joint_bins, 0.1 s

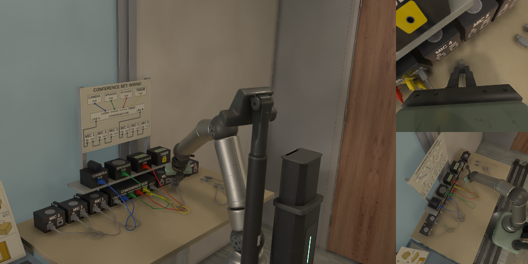R joints 8 18 -12 109 -8 25 20, 574 -203 33, 42 -26 -87, -53 -85 0, 14. Torso joints 213. Base. Camera -650 1101 806, 62 -73 -28, -76 -65 4

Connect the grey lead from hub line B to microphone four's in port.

140 127 140 128 138 128 105 1 128 128 128 128
